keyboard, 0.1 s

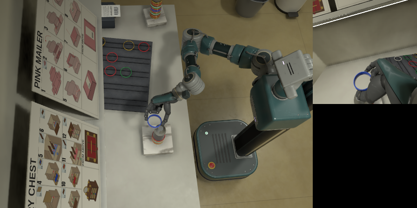R 92 1275 430, -23 65 -73, -96 0 29, 36, tips 15 12 124, 15 82 126, 6 44 66, -10 42 59, -21 41 53. Base. Camera 1514, 7 93 37, 100 -8 0

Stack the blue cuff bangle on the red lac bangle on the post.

> d9 f2 s6 q1 x15
